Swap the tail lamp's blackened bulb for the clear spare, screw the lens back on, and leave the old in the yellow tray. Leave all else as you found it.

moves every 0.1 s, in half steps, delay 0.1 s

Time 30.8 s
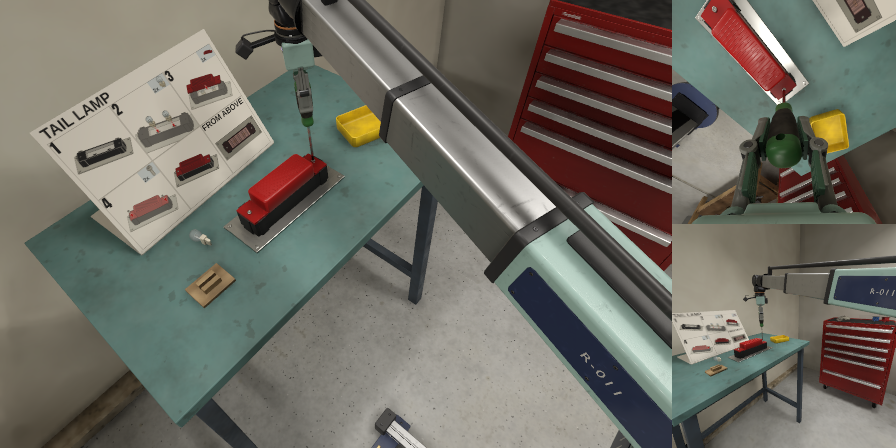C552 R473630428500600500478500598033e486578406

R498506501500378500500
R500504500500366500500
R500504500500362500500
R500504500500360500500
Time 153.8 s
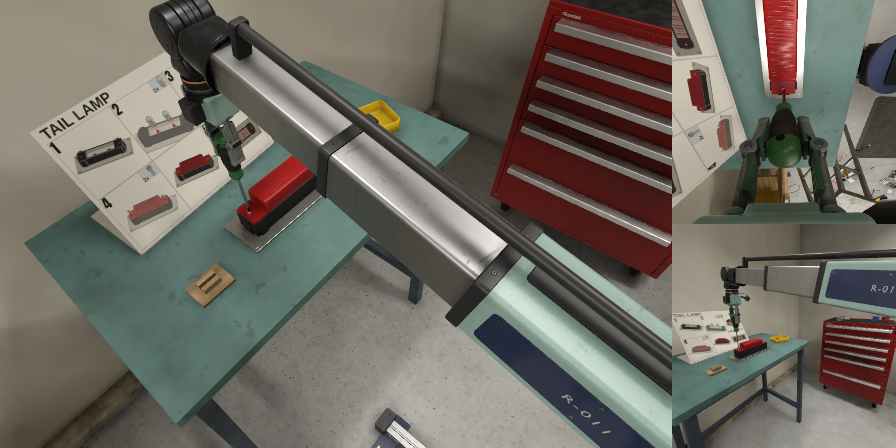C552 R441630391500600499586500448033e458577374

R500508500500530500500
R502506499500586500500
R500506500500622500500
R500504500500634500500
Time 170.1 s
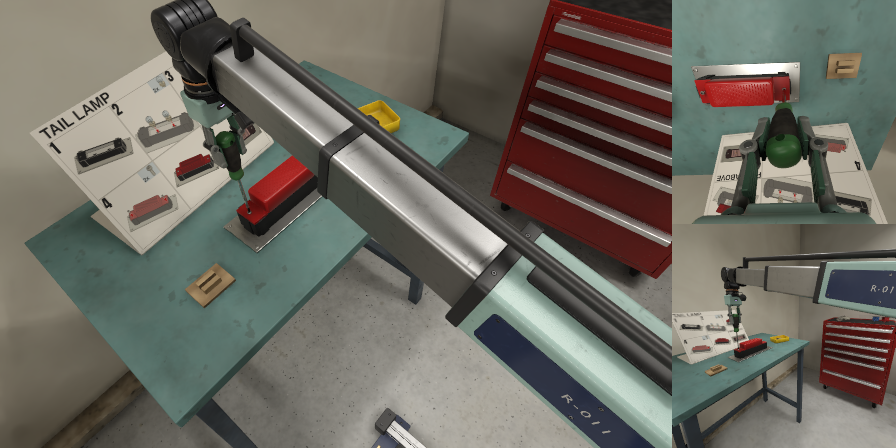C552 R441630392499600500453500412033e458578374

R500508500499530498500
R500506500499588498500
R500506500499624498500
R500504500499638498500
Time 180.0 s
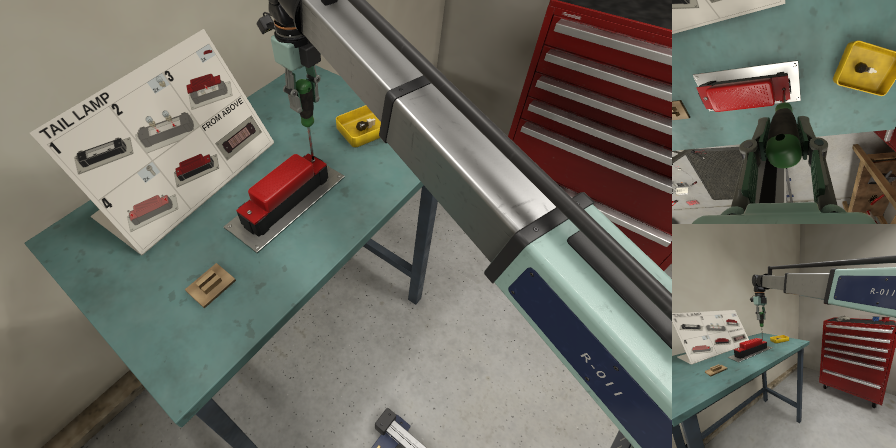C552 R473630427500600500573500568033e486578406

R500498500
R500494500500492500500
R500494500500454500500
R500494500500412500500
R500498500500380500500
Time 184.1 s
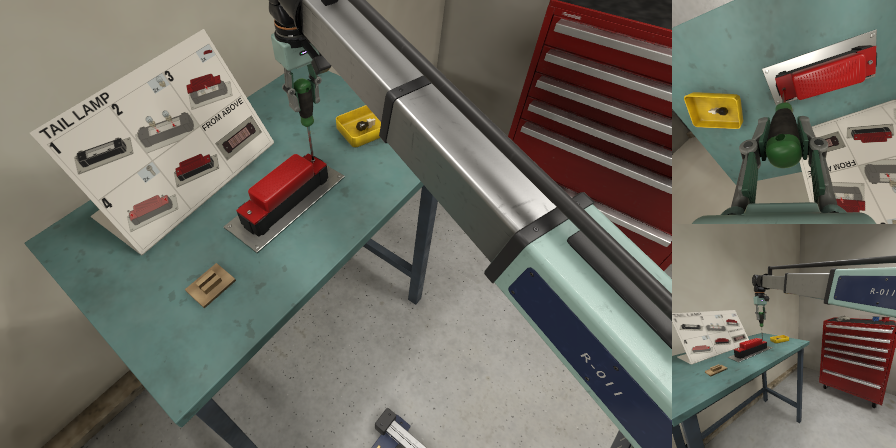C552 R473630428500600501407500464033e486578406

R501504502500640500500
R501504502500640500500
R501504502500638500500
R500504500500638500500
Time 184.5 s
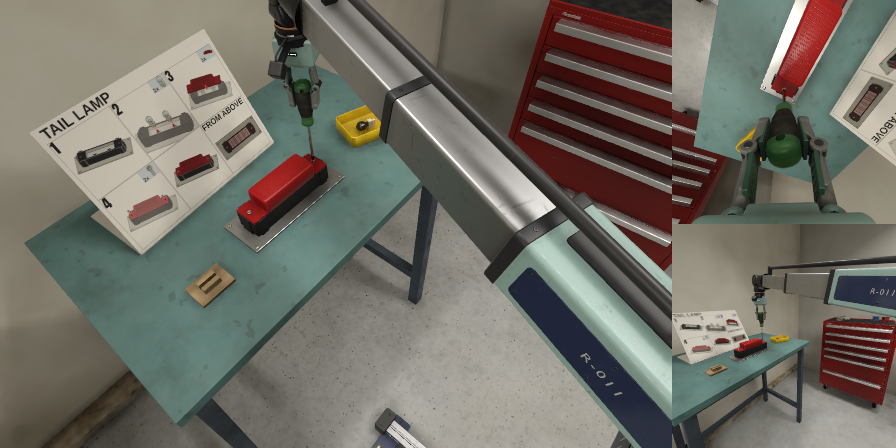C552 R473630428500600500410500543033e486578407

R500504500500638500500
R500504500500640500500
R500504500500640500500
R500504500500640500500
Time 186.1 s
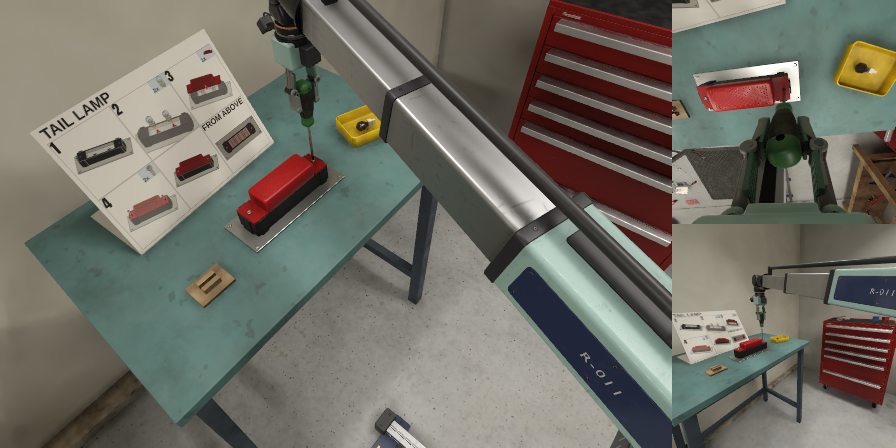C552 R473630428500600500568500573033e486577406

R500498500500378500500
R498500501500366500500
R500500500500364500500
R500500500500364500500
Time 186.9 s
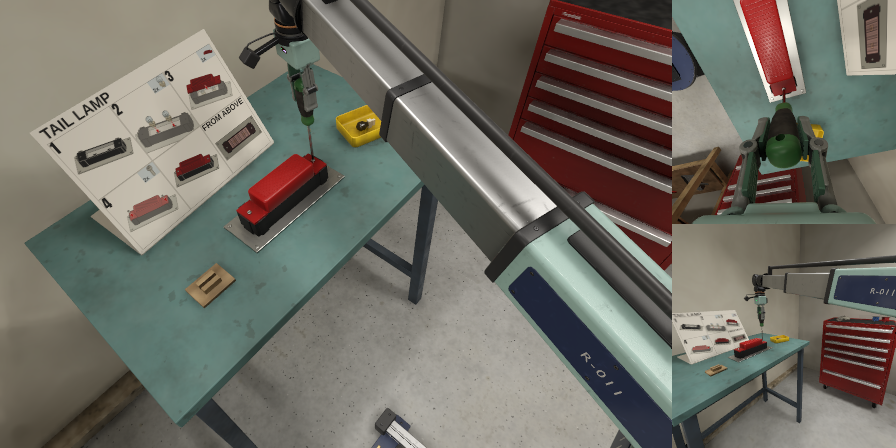C552 R473630428500600500427500569033e486577407

R500500500500364500500
R499498498500364500500
R500498500500364500500
R500498500500362500500
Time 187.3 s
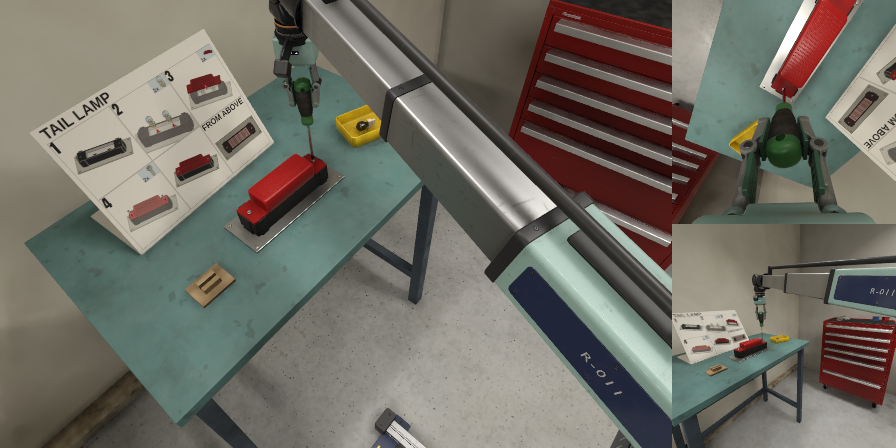C552 R473629428500600500401500485033e486577407

R500500500500362500500
R500500500500362500500
R499500498500364500500
R499500498500364500500
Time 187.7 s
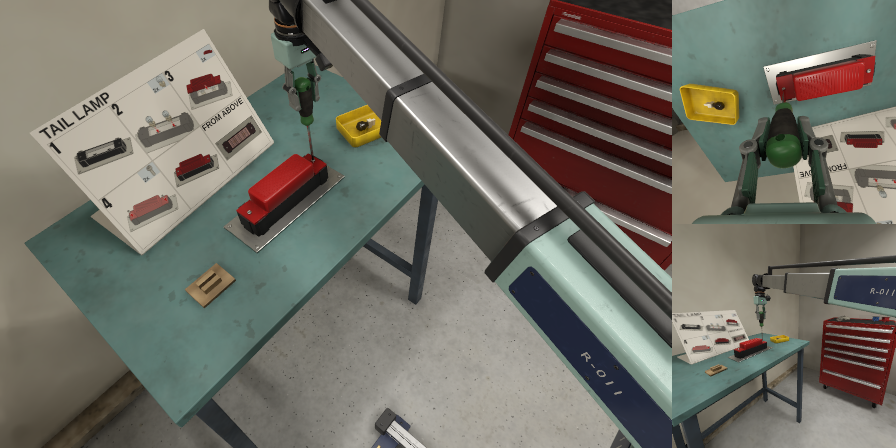C552 R473630428500600500435500424033e486577407

R499500498500364500500
R500500500500362500500
R500500500500362500500
R500500500501362502500
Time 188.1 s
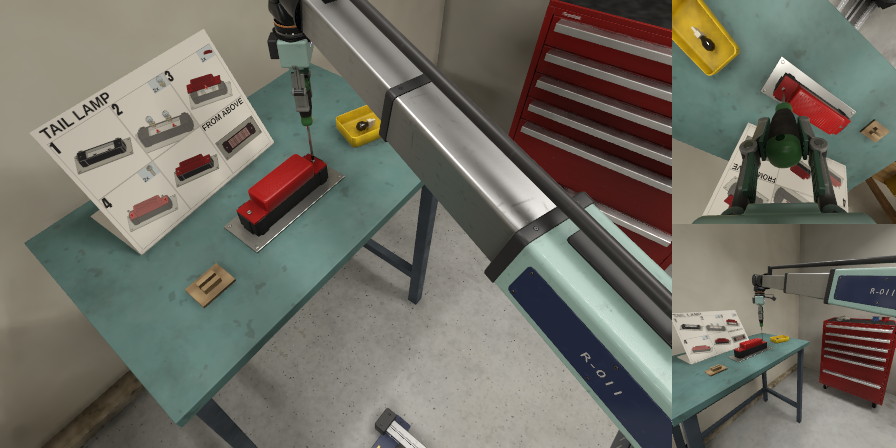C552 R473630428500600499511499401033e485577407

R500498500501364502500
R500500500501372502500
R500504500500408500500
R500508500500458500500
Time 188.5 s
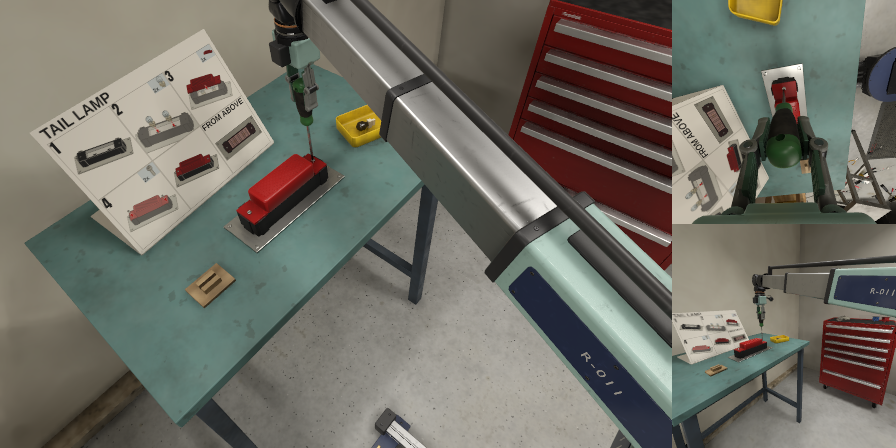C552 R473630428499600500575500434033e486577407

R500506500500528500500
R500506500500586500500
R500504500500622500500
R500504500500634500500
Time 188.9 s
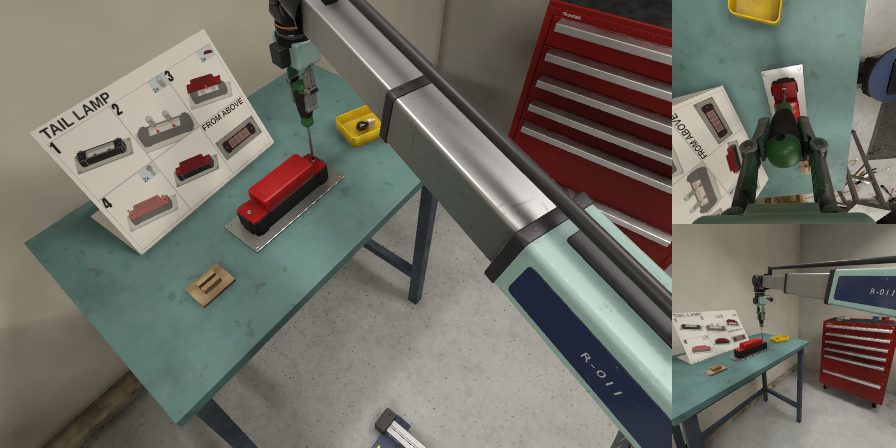C552 R473630428500600500550500413033e486578407

R500504500500638500500
R498504501500638500500
R498504501500640500500
R498504501500640500500
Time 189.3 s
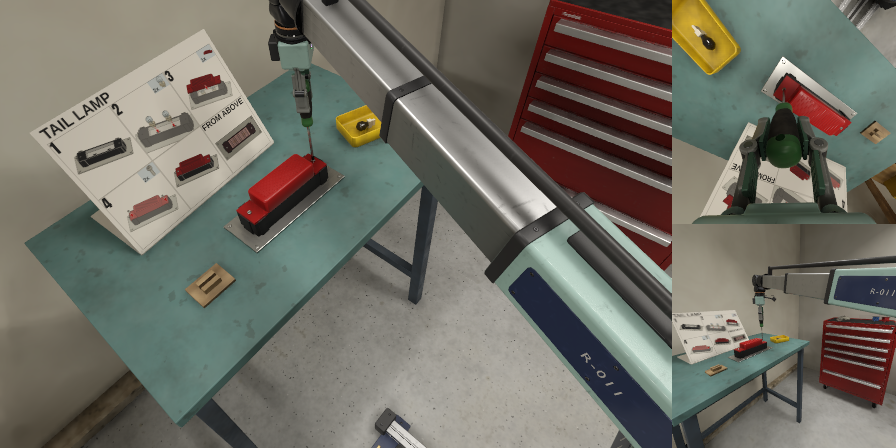C552 R473630428500600500472500404033e486578406

R500504500500640500500
R501504502500638500500
R501504502500638500500
R501504502500638500500
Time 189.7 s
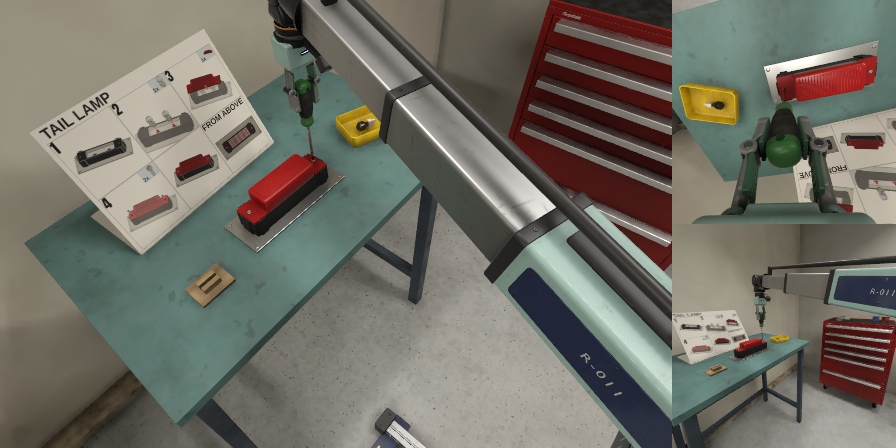C552 R473630428500600501411500455033e485578407

R500504500500640500500
R500504500500640500500
R500504500500640500500
R500504500500638500500
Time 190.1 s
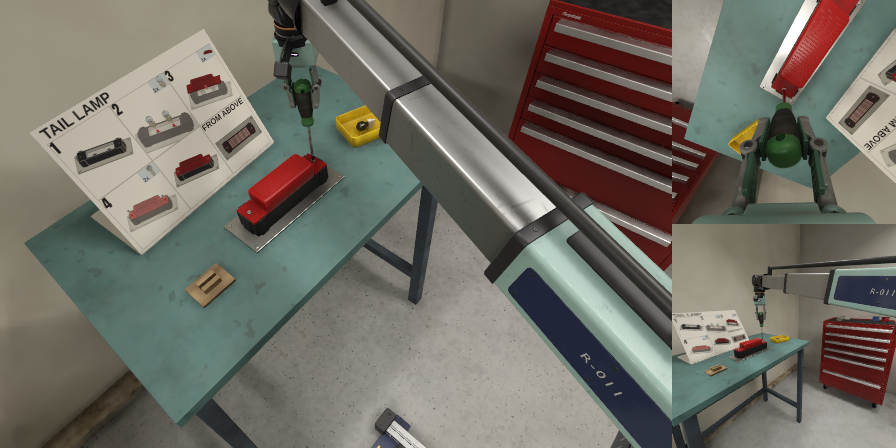C552 R473630428500600500406500534033e485578407

R500504500500638500500
R500504500500638500500
R500504500500640500500
R500504500500640500500
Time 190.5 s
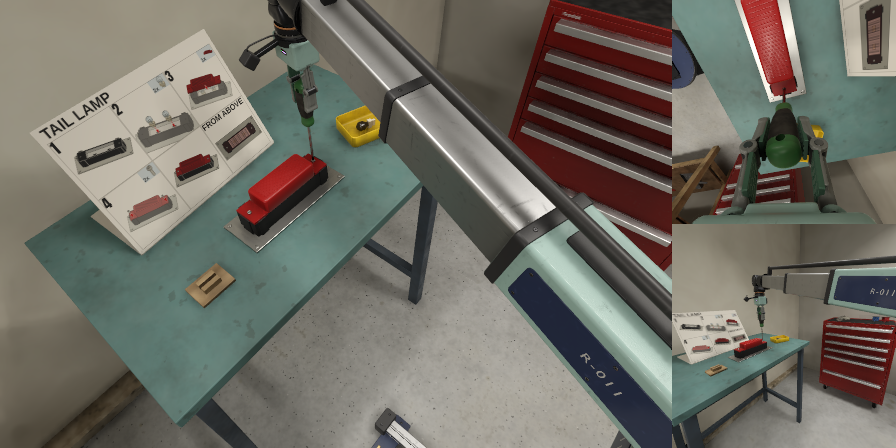C552 R473630428501600500460500592033e485578407

R500504500500640500500
R500504500500638500500
R500504500500638500500
R499504498500632500500
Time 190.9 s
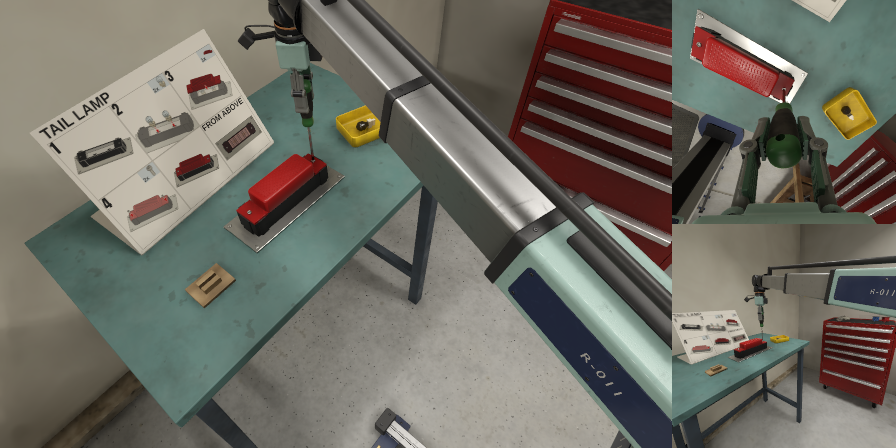C552 R473630428500600500539500592033e485578407

R499504498500594500500
R500504500500550500500
R500504500500518500500
hold
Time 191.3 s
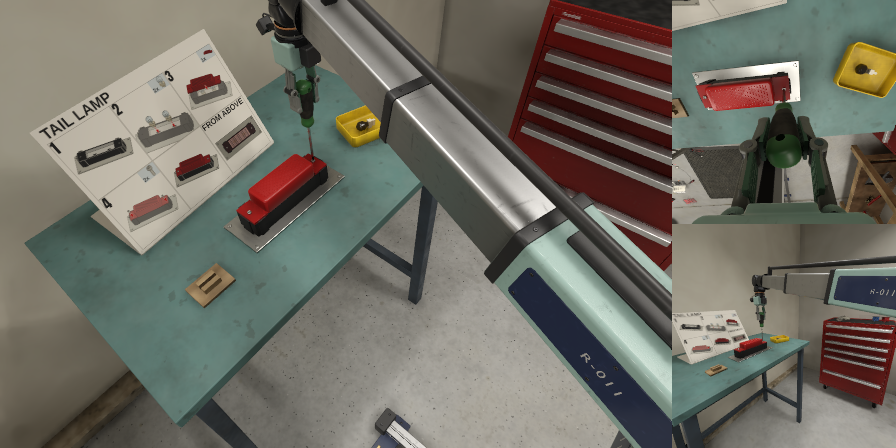C552 R473630428500600500572500569033e485578407

hold
R500498500
R500494500500494500500
R500494500500456500500
R500494500500412500500
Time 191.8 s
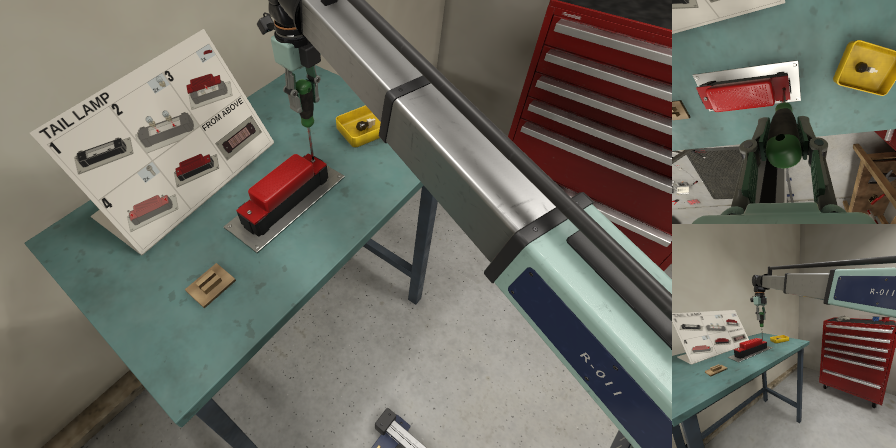C552 R473630428500600500571500570033e485577407

R500498500500378500500
R500500500500366500500
R500500500500364500500
R500500500500364500500
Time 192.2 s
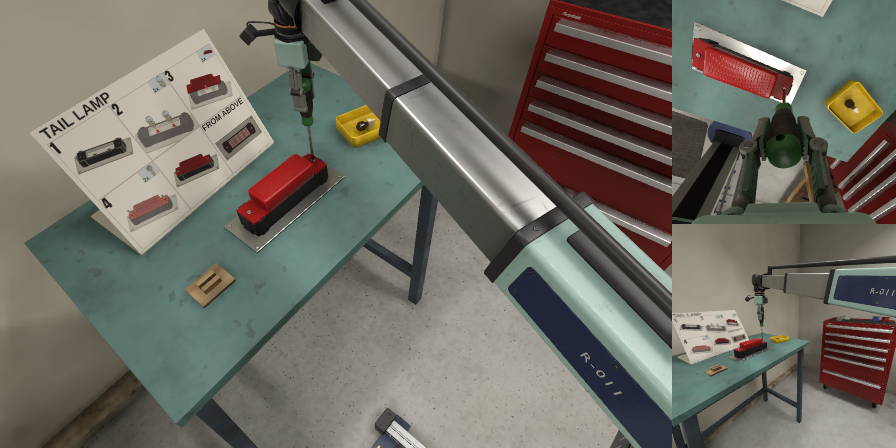C552 R473630428500600500510500599033e485577407

R501500502500364500500
R501500502500362500500
R500500500500362500500
R500500500500362500500
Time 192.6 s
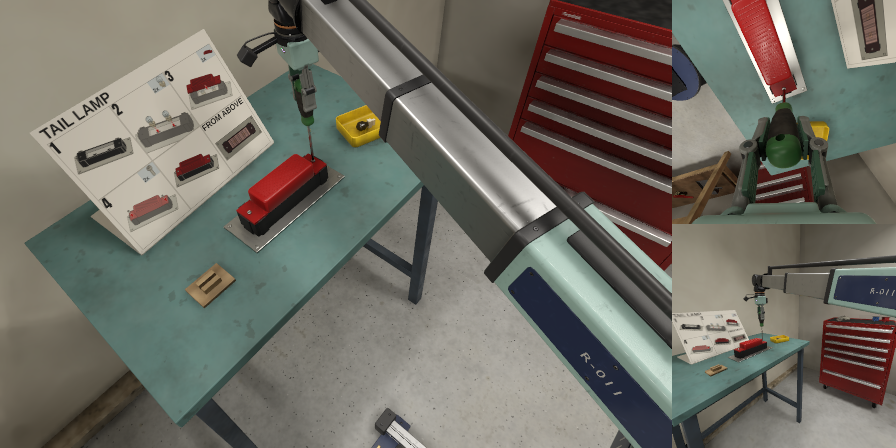C552 R473630428500600500435500576033e486577407

R498500501500364500500
R498498501500364500500
R500498500500364500500
R500498500500362500500
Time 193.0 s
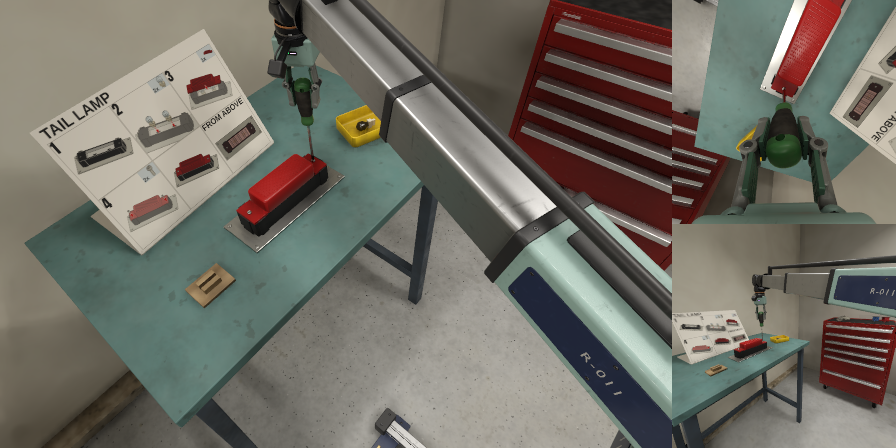C552 R473630428500600500400500505033e486577407

R500500500500362500500
R500500500500362500500
R499500498500364500500
R499500498500364500500
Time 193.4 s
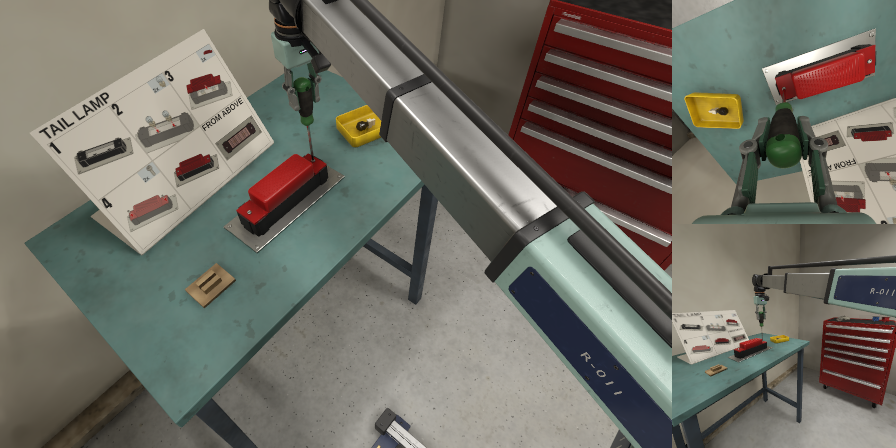C552 R473630428500600500428500431033e486577407

R499500498500364500500
R500500500500362500500
R500500500500362500500
R500498500500362500500
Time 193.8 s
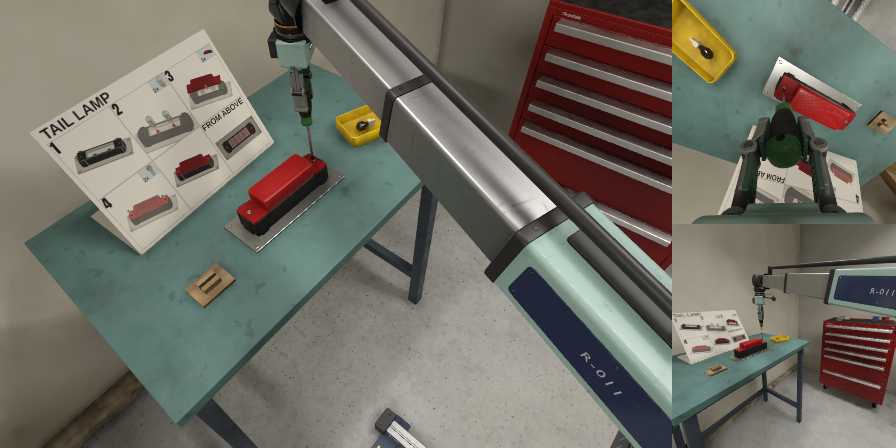C552 R473630428500600500501500400033e486577407

R500500500500364500500
R499500498500372500500
R500504500500408500500
R500506500500458500500
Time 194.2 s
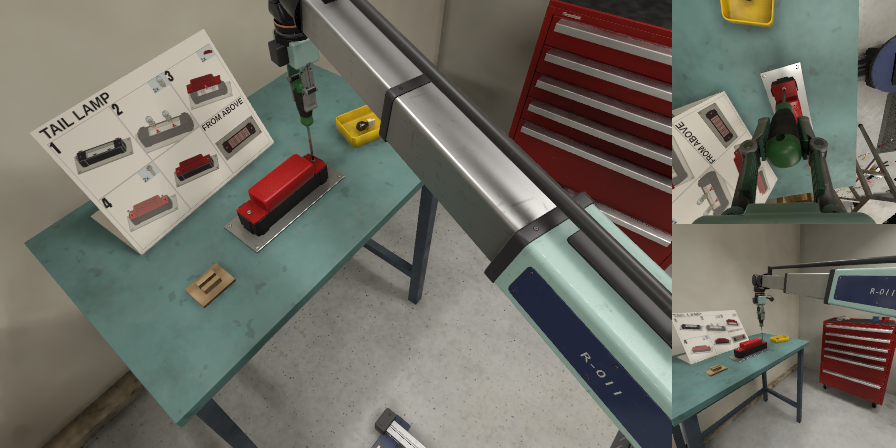C552 R473630428500600499571500430033e485577407

R500506500501528502500
R500506500500586500500
R500506500500622500500
R500504500500634500500
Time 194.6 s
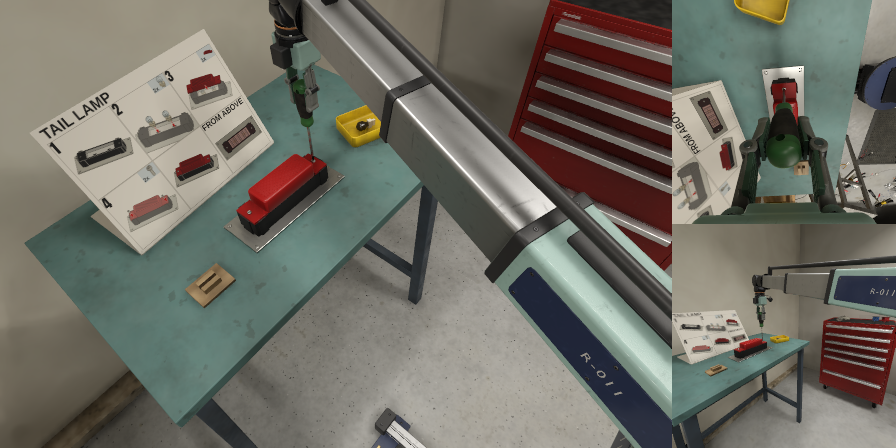C552 R473630428500600500558500418033e486578407

R500504500500638500500
R500504500500638500500
R500504500500638500500
R500504500500638500500
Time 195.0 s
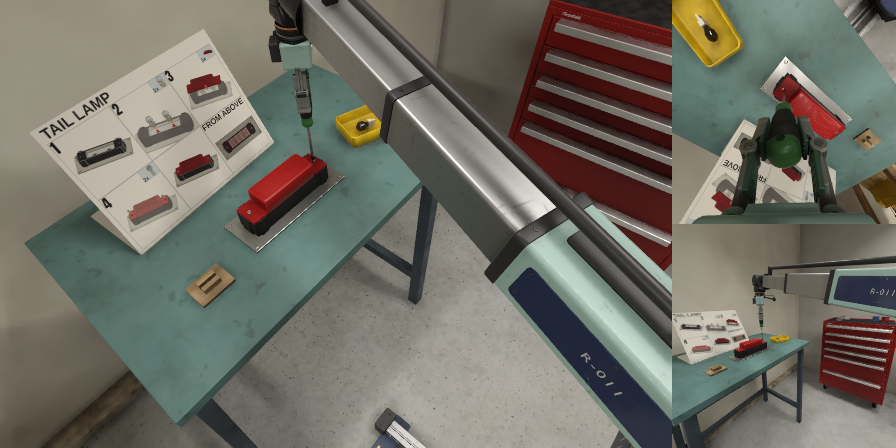C552 R473630428500600500481500402033e486578406

R501504502498638501500
R501504502498640501500
R501504502498640501500
R500504500500640500500
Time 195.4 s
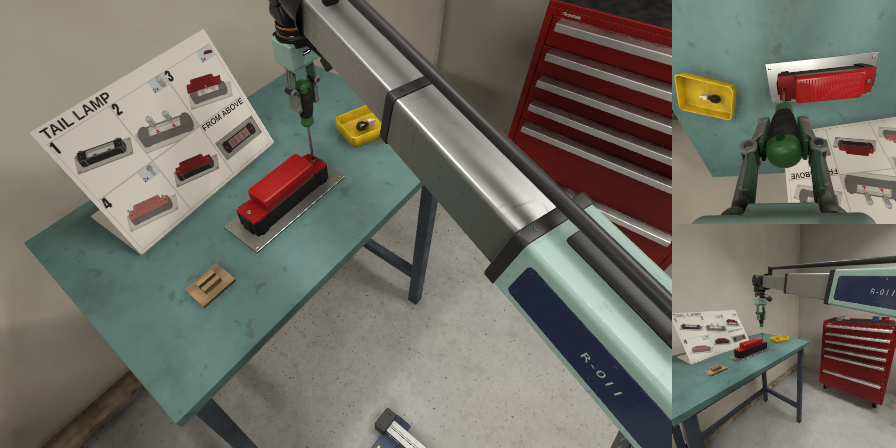C552 R473630428499600501416500446033e486578406

R500504500500638500500
R500504500500638500500
R500504500500638500500
R500504500500638500500
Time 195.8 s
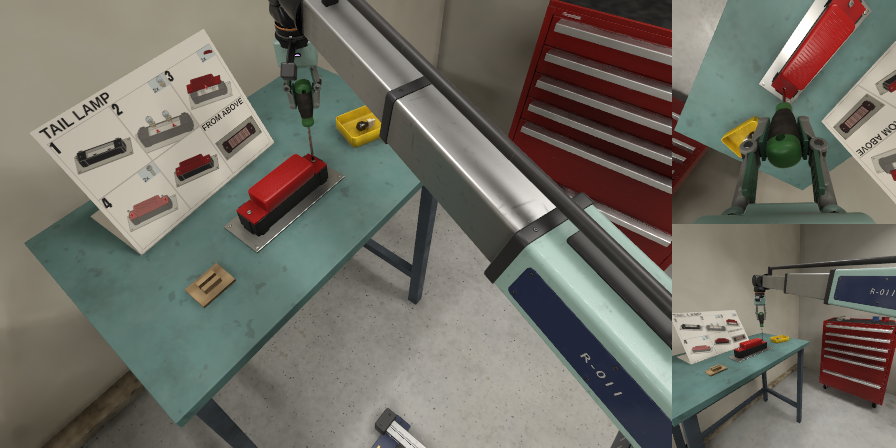C552 R473630428500600501403500524033e486578406

R500504500500638500500
R500504500500640500500
R500504500500640500500
R500504500500640500500
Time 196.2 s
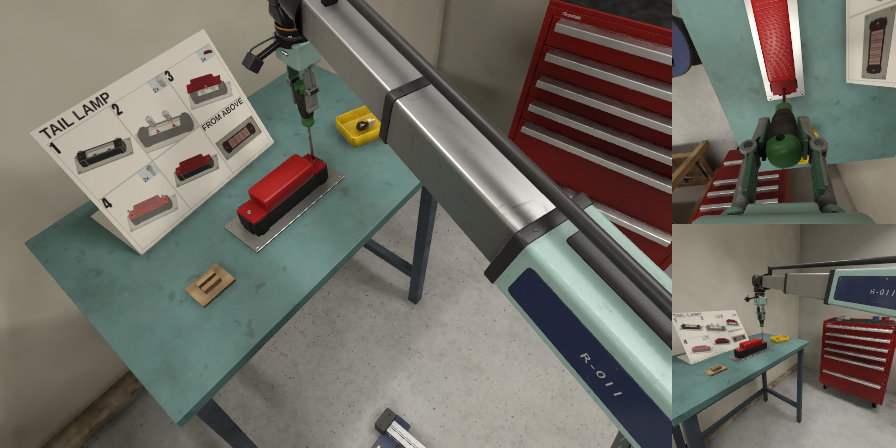C552 R473631428500600500451500587033e485578406

R500504500500638500500
R500504500500638500500
R500504500500638500500
R500504500500632500500
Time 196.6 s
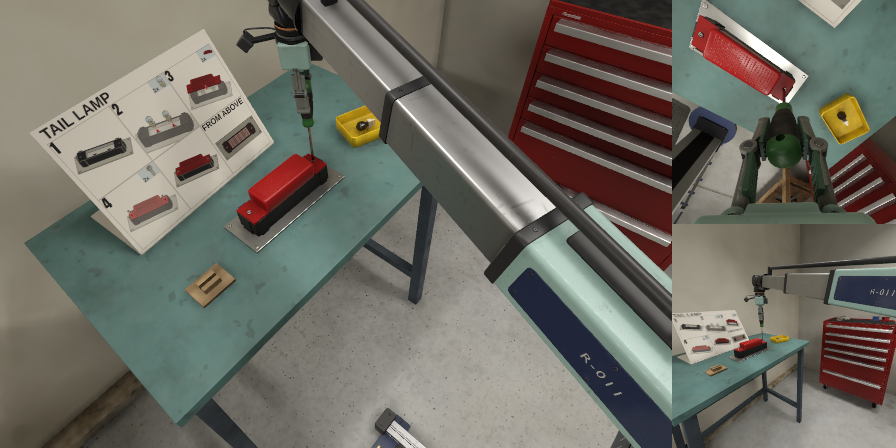C552 R473631428500600500530500595033e485578407

R500504500500594500500
R500504500500550500500
hold
hold
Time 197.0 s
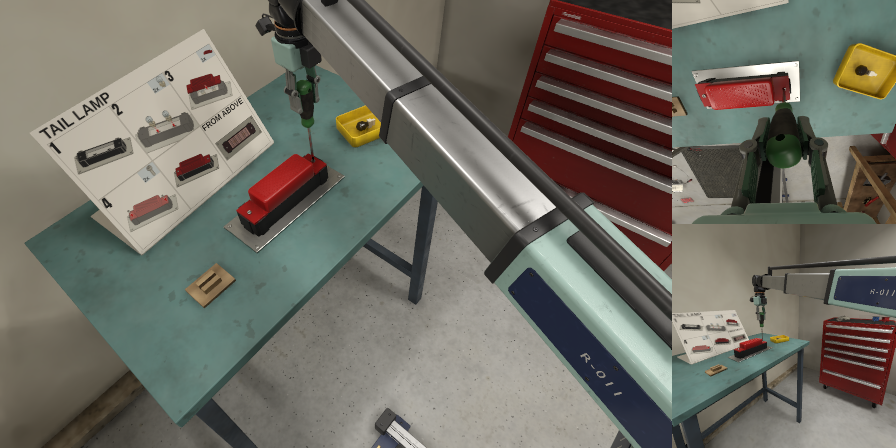C552 R473631427500600500572500569033e486578407

hold
R500498500
R500494500500494500500
R500494500500456500500
R500494500500412500500
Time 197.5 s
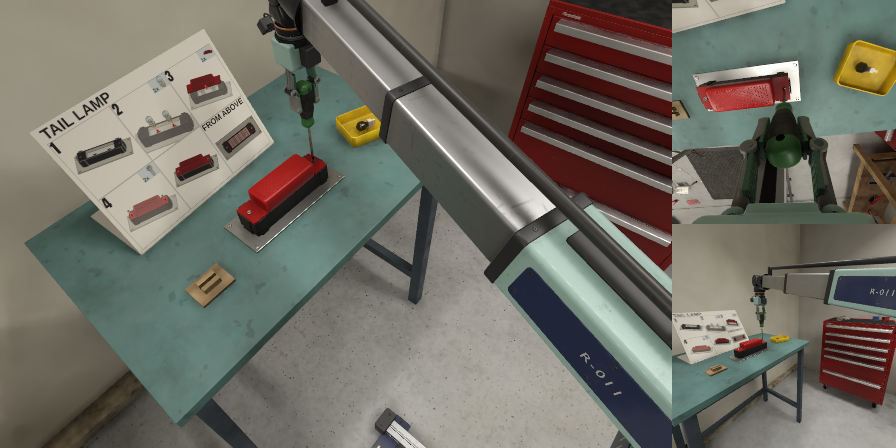C552 R473630428500600500568500573033e486578407

R500498500500378500500
R498500501500366500500
R500500500500364500500
R501500502500364500500
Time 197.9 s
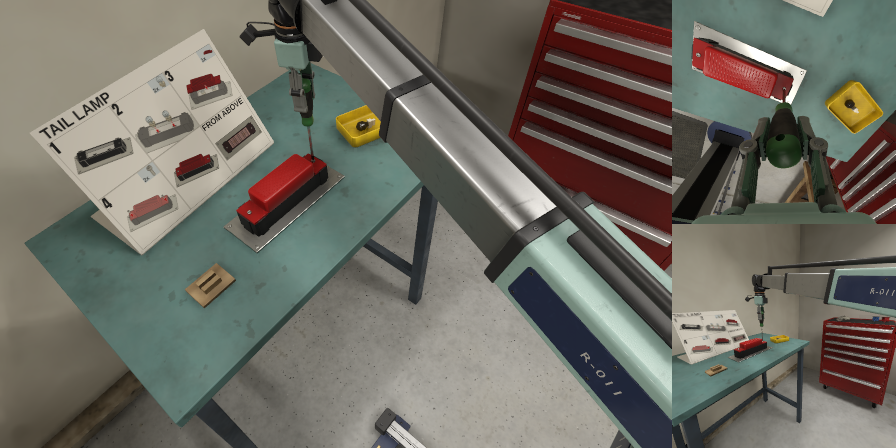C552 R473630428500600500510500599033e485577406

R501500502500364500500
R501500502500364500500
R498500501500364500500
R500500500500362500500
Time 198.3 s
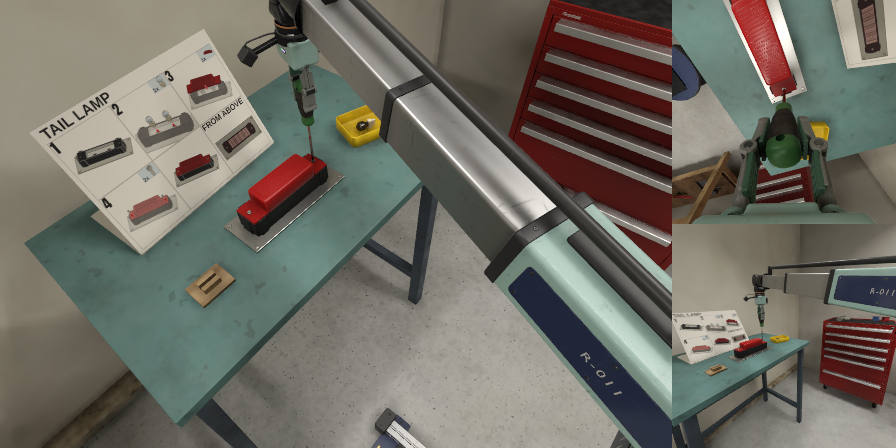C552 R473630428500600500435500576033e486577407

R500500500500362500500
R500498500500362500500
R500498500500364500500
R498498501500364500500
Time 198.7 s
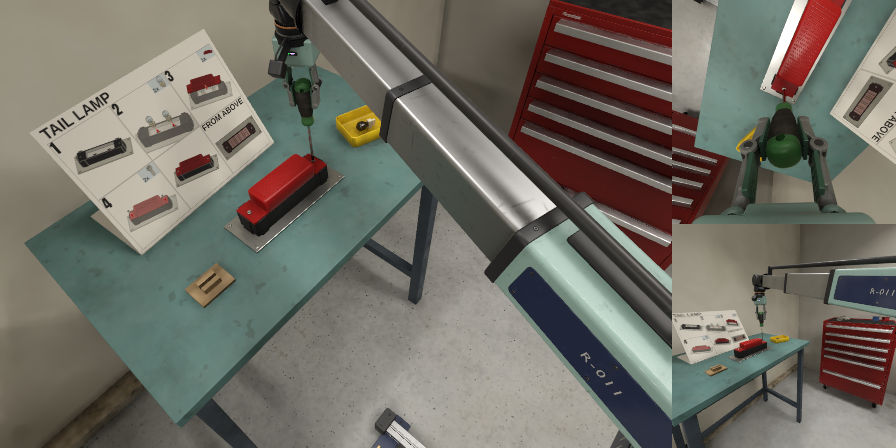C552 R473630428500600500400500505033e486577407

R499500498500364500500
R499500498500362500500
R499500498500362500500
R500500500500362500500
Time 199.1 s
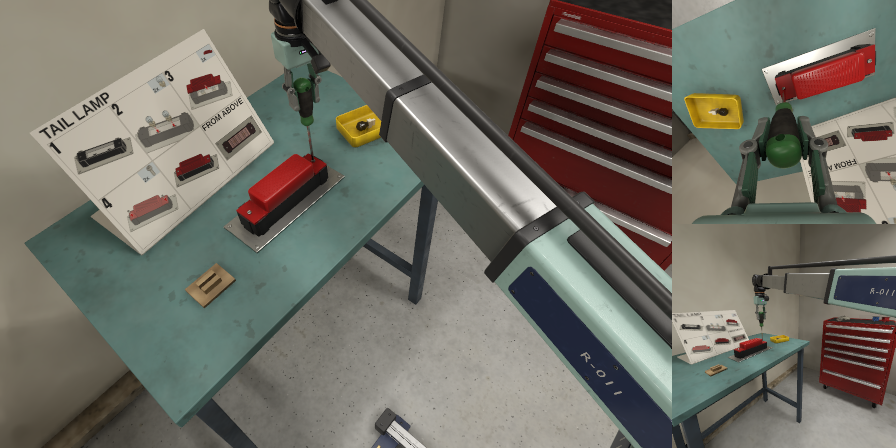C552 R473630428500600500428500431033e486577407

R500500500500364500500
R500500500500364500500
R500500500500364500500
R500500500500362500500
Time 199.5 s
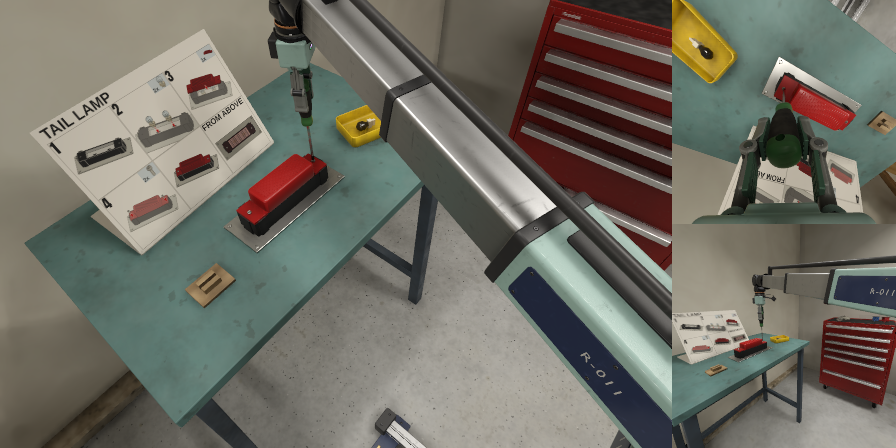C552 R473630428500600500501500400033e486577407

R500500500500362500500
R499500498500370500500
R499502498501408502500
R500506500501460502500
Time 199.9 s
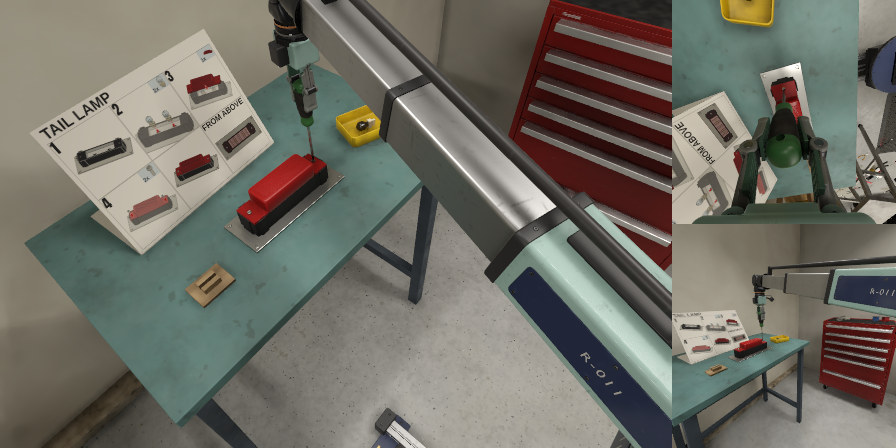C552 R473630428500600499572499430033e485578407

R500506500500530500500
R500506500500586500500
R500504500500620500500
R500504500500634500500
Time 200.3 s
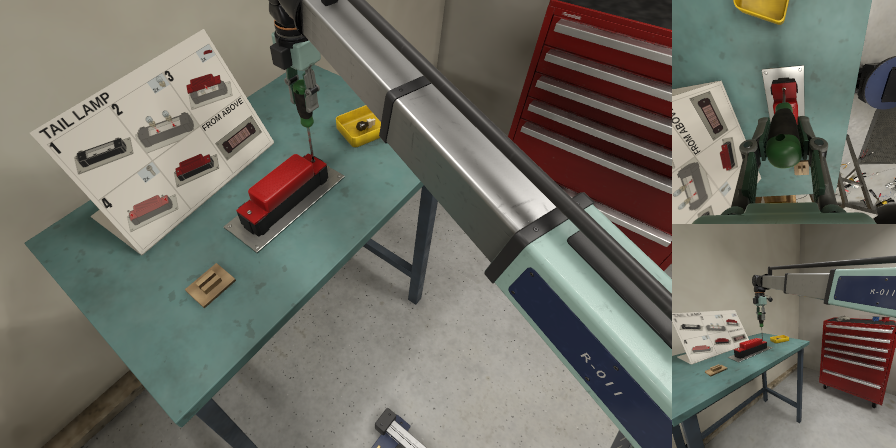C552 R473631428500600500558500418033e486578407

R501504502500638500500
R501504502500638500500
R501504502500638500500
R500504500500638500500
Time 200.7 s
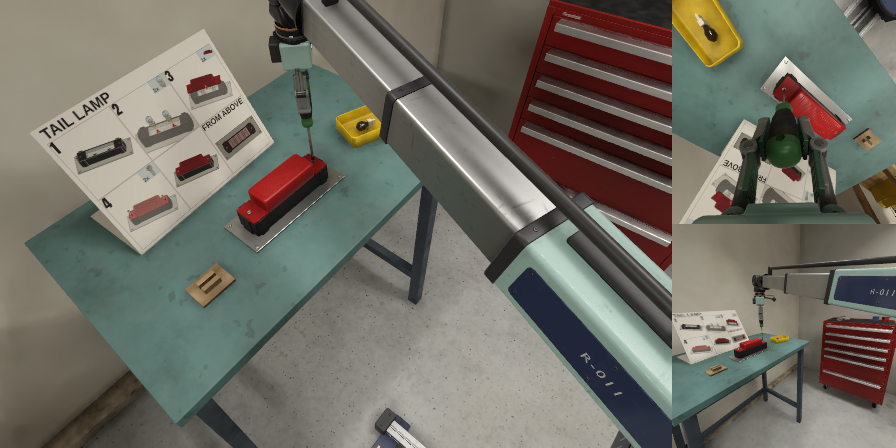C552 R473631428499600501472500404033e486578406

R500504500500640500500
R500504500500640500500
R501504502498640501500
R501504502498638501500
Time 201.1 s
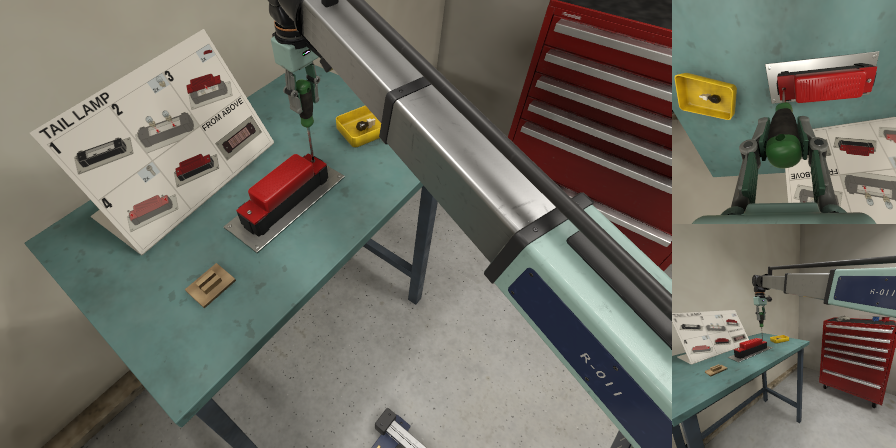C552 R473631428500600501416500446033e486578406

R501504502498638501500
R500504500500638500500
R500504500500640500500
R500504500500640500500
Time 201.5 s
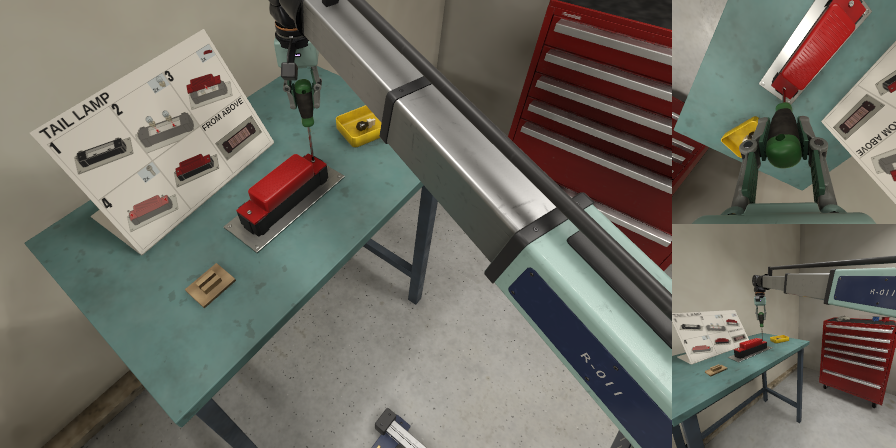C552 R473631428500600501403500524033e486578406

R500504500500640500500
R500504500500638500500
R500504500500638500500
R500504500500638500500
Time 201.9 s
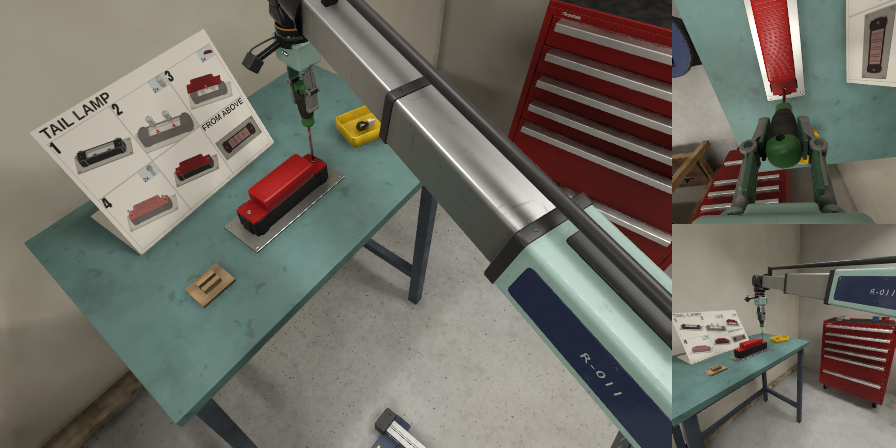C552 R473631428501600500451500587033e485578406

R500504500500640500500
R500504500500640500500
R500504500500640500500
R500504500500632500500
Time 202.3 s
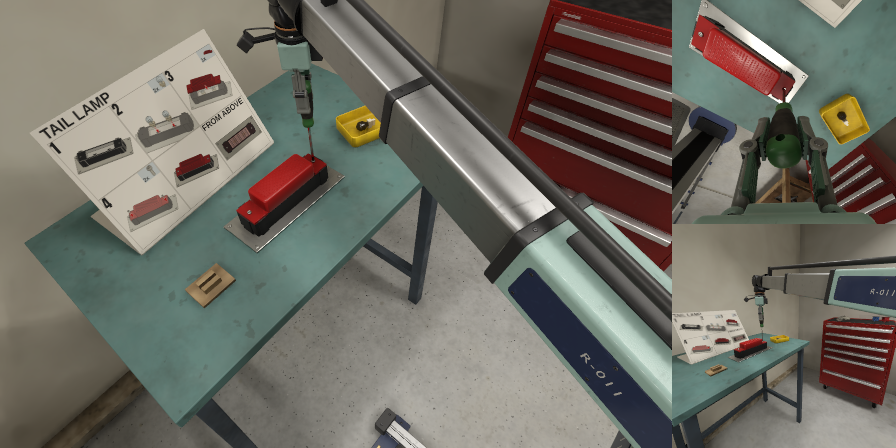C552 R473631428500600500530500595033e485578407

R500504500500594500500
hold
hold
hold
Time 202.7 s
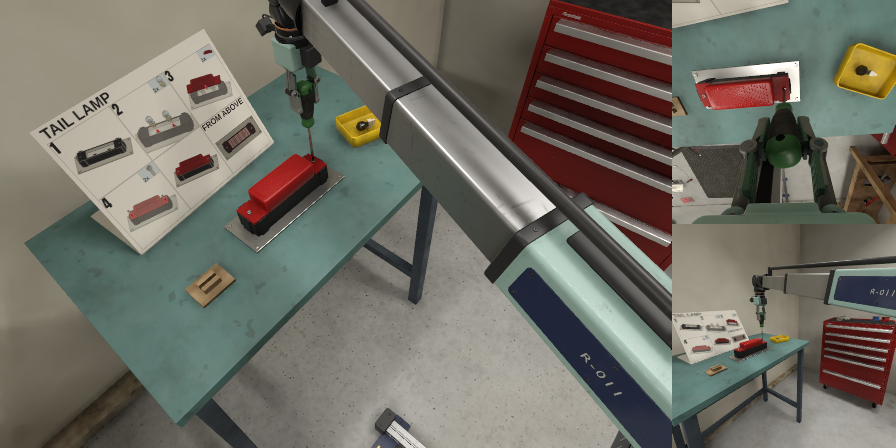C552 R473631428500600500572500569033e486578407

R498504501500502500500
hold
hold
R500498500
